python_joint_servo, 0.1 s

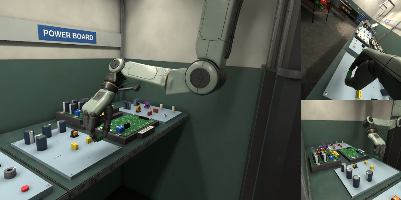R joints 18 -2 97 37 -93 -86, 452 12 65, 0 0 -100, 32 95 0, 12, tips 19 34 148, 21 77 150, 9 53 79, -13 50 71. Torso joints 788. Camera 93 596 370, 27 -93 -24, -96 -29 4
arm.servo_j([0.308, -0.033, 1.691, 0.649, -1.627, -1.506])
arm.gripper.move(0.012)
arm.move_thumb(0.019, 0.034, 0.148)
arm.move_index(0.021, 0.077, 0.150)
arm.move_middle(0.009, 0.053, 0.079)
arm.move_ring(-0.013, 0.050, 0.071)
torso.move(0.788)

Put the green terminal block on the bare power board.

arm.servo_j([0.434, -0.020, 1.690, 0.647, -1.717, -1.597])
arm.gripper.move(0.000)
arm.move_thumb(0.021, 0.053, 0.143)
arm.move_index(0.023, 0.058, 0.144)
arm.move_middle(0.009, 0.054, 0.076)
arm.move_ring(-0.013, 0.051, 0.068)
